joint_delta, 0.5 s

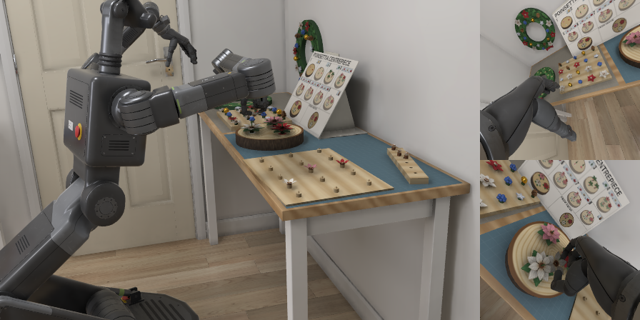R joints 112 16 -90 96 63 -90 80, 561 -2 102, 0 -8 -100, 100 -3 1, 15, tips 17 26 106, 17 68 108, 6 44 67, -10 41 59, -22 41 54. L joints 117 73 -62 102 85 -98 28, 477 396 264, 0 0 -100, -100 0 0, 96, tips 15 12 123, 21 -106 124, 4 -106 125, -13 -107 122, -28 -104 102. Torso joints 158. Base. Camera -377 -1479 501, 48 82 -30, 85 -52 -5

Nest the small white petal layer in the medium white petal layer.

R499483503493500491512485t500503499i500497499m500500501r500500500l500500500 B500500500
